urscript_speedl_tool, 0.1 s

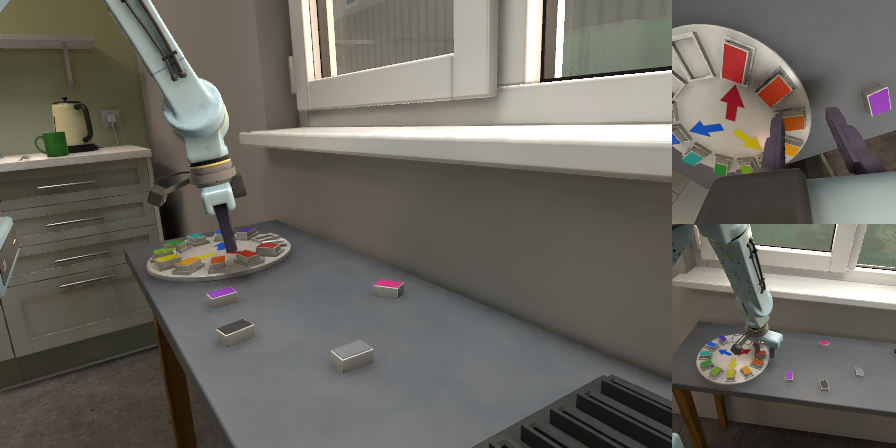R -183 183 707, 12 99 3, 25 0 -97, 42. Camera 245, -2 24 97, 100 7 0

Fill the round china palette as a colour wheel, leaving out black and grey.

speedl(in_tool([-0.078, 0.227, 0.022, 0.09, 0.00, -0.72]), a=5)
rq_move(106)
